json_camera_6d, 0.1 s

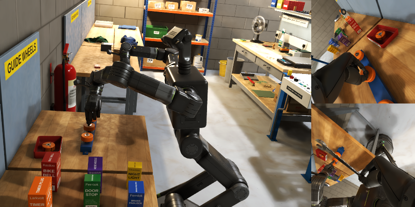R -199 -177 1939, 10 37 -92, -10 93 36, 0, tips 16 40 124, 17 50 125, 6 45 63, -10 43 56, -22 42 51. L -328 92 1615, -10 93 36, 2 -36 93, 2, tips 15 -34 125, 16 -59 126, 6 -43 74, -10 -40 66, -21 -39 59. Base. Camera 782, 10 -93 -36
{"right": {"position": [-0.199, -0.177, 1.939], "rotation": [-0.990, -0.055, -0.130, -0.099, 0.927, 0.363], "gripper": 0.000, "thumb": [0.016, 0.040, 0.124], "index": [0.017, 0.050, 0.125], "middle": [0.006, 0.045, 0.063], "ring": [-0.010, 0.043, 0.056], "little": [-0.022, 0.042, 0.051]}, "left": {"position": [-0.328, 0.092, 1.615], "rotation": [-0.995, -0.100, -0.023, 0.015, -0.360, 0.933], "gripper": 0.002, "thumb": [0.015, -0.034, 0.125], "index": [0.016, -0.059, 0.126], "middle": [0.006, -0.043, 0.074], "ring": [-0.010, -0.040, 0.066], "little": [-0.021, -0.039, 0.059]}, "base": [0.000, 0.000, 0.000]}

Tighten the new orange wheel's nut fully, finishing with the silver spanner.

{"right": {"position": [-0.199, -0.177, 1.939], "rotation": [-0.990, -0.056, -0.131, -0.101, 0.926, 0.363], "gripper": 0.000, "thumb": [0.019, 0.069, 0.109], "index": [0.023, 0.020, 0.109], "middle": [0.006, 0.044, 0.063], "ring": [-0.010, 0.042, 0.056], "little": [-0.022, 0.042, 0.051]}, "left": {"position": [-0.328, 0.092, 1.615], "rotation": [-0.994, -0.109, 0.002, 0.041, -0.357, 0.933], "gripper": 0.000, "thumb": [0.015, -0.039, 0.123], "index": [0.016, -0.054, 0.124], "middle": [0.006, -0.044, 0.074], "ring": [-0.010, -0.041, 0.066], "little": [-0.021, -0.039, 0.059]}, "base": [0.000, 0.000, 0.000]}
